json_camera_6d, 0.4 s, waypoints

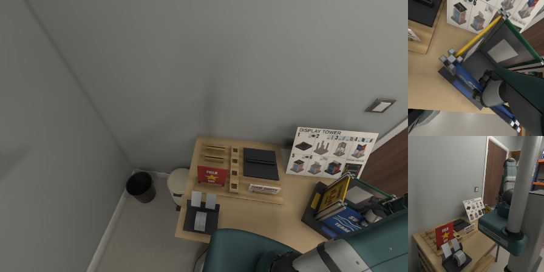R 618 364 663, -38 87 31, 50 -9 86, 0, tips 20 62 113, 23 71 91, 5 74 97. Base. Head 18 50. Camera 937, 0 -64 -77
{"arm": {"position": [0.618, 0.364, 0.663], "rotation": [-0.781, -0.480, 0.401, 0.497, -0.087, 0.863], "gripper": 0.000, "thumb": [0.020, 0.062, 0.113], "index": [0.023, 0.071, 0.091], "middle": [0.005, 0.074, 0.097]}, "base": [0.000, 0.000, 0.000], "head": [0.310, 0.872]}

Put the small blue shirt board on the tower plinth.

{"arm": {"position": [0.618, 0.364, 0.663], "rotation": [-0.780, -0.477, 0.404, 0.500, -0.087, 0.862], "gripper": 0.007, "thumb": [0.021, 0.047, 0.121], "index": [0.023, 0.070, 0.092], "middle": [0.005, 0.072, 0.098]}, "base": [0.000, 0.000, 0.000], "head": [0.310, 0.872]}
